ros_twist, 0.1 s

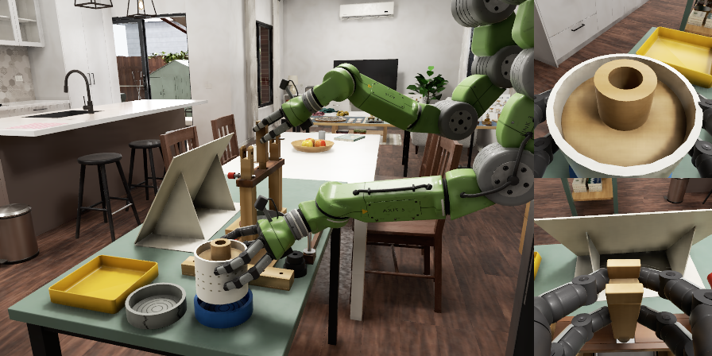R 611 -78 311, 85 -3 -53, -3 -100 1, 17, tips 18 -16 146, 18 18 146, -18 17 146, -18 -16 146. L 572 295 107, 80 43 -42, 47 -88 0, 96, tips 18 57 148, 18 -55 147, -18 -55 147, -18 57 147. Base. Camera 259 948 479, 31 -91 -26, -95 -31 -2

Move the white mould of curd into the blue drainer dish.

right_twist: {linear: {x: 0.000, y: 0.000, z: 0.000}, angular: {x: 0.00, y: 0.00, z: 0.00}}
right_gripper: {position: 0.002}
right_thumb: {thumb_x: 0.000, thumb_y: 0.000, thumb_z: 0.000}
right_index: {index_x: 0.000, index_y: 0.000, index_z: 0.000}
right_middle: {middle_x: 0.000, middle_y: 0.000, middle_z: 0.000}
right_ring: {ring_x: 0.000, ring_y: 0.000, ring_z: 0.000}
left_twist: {linear: {x: -0.006, y: 0.007, z: -0.038}, angular: {x: -0.02, y: 0.04, z: -0.01}}
left_gripper: {position: 0.081}
left_thumb: {thumb_x: 0.000, thumb_y: 0.000, thumb_z: 0.000}
left_index: {index_x: 0.000, index_y: 0.000, index_z: 0.000}
left_middle: {middle_x: 0.000, middle_y: 0.000, middle_z: 0.000}
left_ring: {ring_x: 0.000, ring_y: 0.000, ring_z: 0.000}
cmd_vel: {linear: {x: 0.000, y: 0.000}, angular: {z: 0.00}}
